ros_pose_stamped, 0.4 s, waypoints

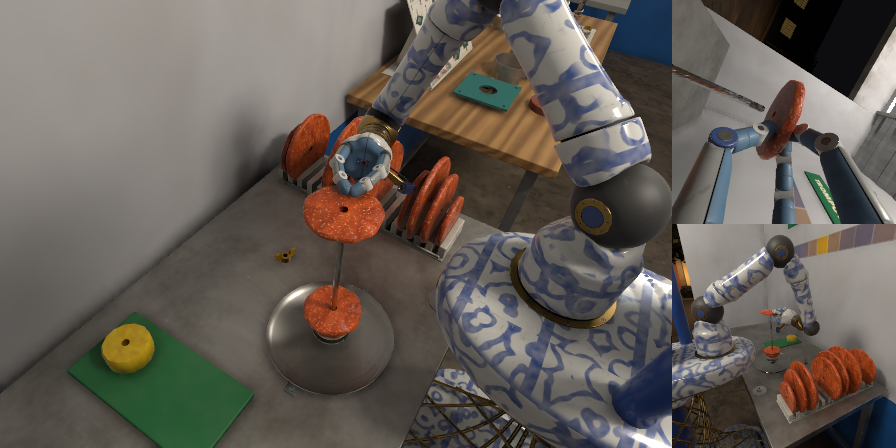R 388 116 344, -28 95 13, 4 -12 99, 4, tips 0 -18 146, 5 4 146, -6 3 146. Base. Camera 173 558 767, 33 -62 -71, -85 -53 7
pose: {position: {x: 0.3881, y: 0.1157, z: 0.3443}, orientation: {x: 0.092, y: -0.655, z: -0.743, w: 0.107}}
gripper: {position: 0.0045}
thumb: {thumb_x: 0.0000, thumb_y: -0.0182, thumb_z: 0.1460}
index: {index_x: 0.0049, index_y: 0.0035, index_z: 0.1459}
middle: {middle_x: -0.0055, middle_y: 0.0035, middle_z: 0.1457}
base: {forward: 0.0000, left: 0.0000, turn_left: 0.000}

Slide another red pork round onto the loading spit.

pose: {position: {x: 0.3881, y: 0.1157, z: 0.3363}, orientation: {x: 0.092, y: -0.654, z: -0.743, w: 0.107}}
gripper: {position: 0.0123}
thumb: {thumb_x: 0.0000, thumb_y: 0.0018, thumb_z: 0.1356}
index: {index_x: -0.0183, index_y: -0.0101, index_z: 0.1267}
middle: {middle_x: 0.0170, middle_y: -0.0100, middle_z: 0.1274}
base: {forward: 0.0001, left: -0.0001, turn_left: 0.000}
